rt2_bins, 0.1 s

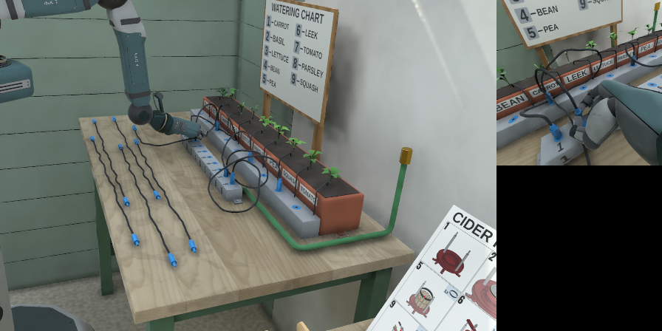R 605 -281 875, 80 18 -57, 19 -98 -4, 2, tips 16 34 106, 19 58 108, 7 45 63. Base. Camera -662 -1162 1427, 81 43 -39, 49 -87 6

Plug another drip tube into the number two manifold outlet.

0 128 128 126 128 128 128 255 128 128 128 128 128 128 128 128 128 128 128 128
